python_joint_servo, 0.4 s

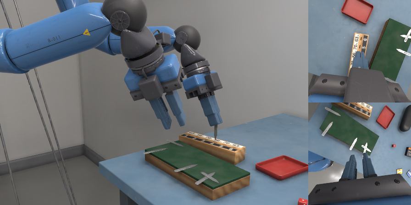R joints 13 -9 117 19 -88 93, 449 -225 1007, 38 25 -89, 91 -27 31, 20. L joints -23 15 77 9 -68 -22, 564 -30 943, 32 -30 -90, -69 -73 0, 0. Torso joints 845. Camera 419 -850 1197, -1 97 -24, 100 1 -1
right.servo_j([0.225, -0.164, 2.042, 0.335, -1.539, 1.627])
right.gripper.move(0.020)
left.servo_j([-0.407, 0.263, 1.348, 0.164, -1.182, -0.381])
left.gripper.move(0.000)
torso.move(0.845)

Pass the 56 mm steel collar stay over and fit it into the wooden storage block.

left.servo_j([-0.407, 0.265, 1.313, 0.166, -1.151, -0.387])
